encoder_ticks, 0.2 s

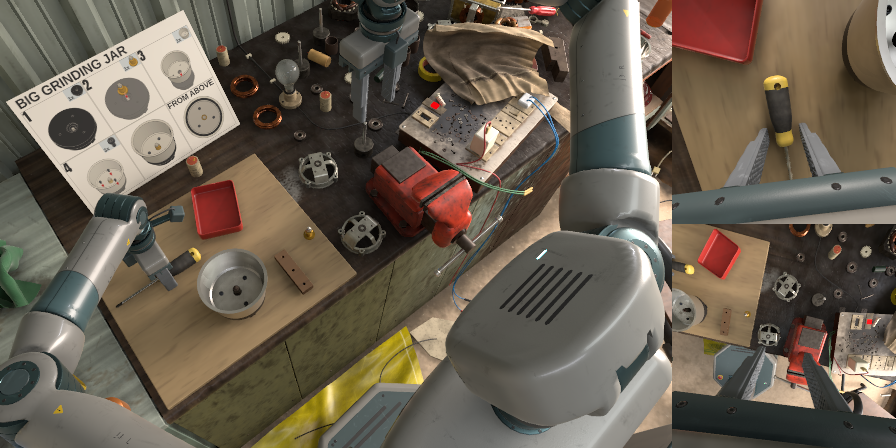R joints 113 52 -93 112 -71 99 -118, 528 -279 364, 0 0 -100, 0 -100 0, 60. L joints 80 27 -98 76 -96 76 -44, 692 168 27, 0 0 -100, -100 10 0, 48. Torso joints 698. Base. Camera 109 201 1080, 35 -33 -88, -68 -73 0
3330,2636,995,3326,1238,3171,702,60,2953,2350,932,2918,951,2908,1545,48,698,0,0,2048

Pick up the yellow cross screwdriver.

3330,2636,995,3326,1238,3171,702,60,2953,2352,933,2920,950,2906,1545,48,698,0,0,2048
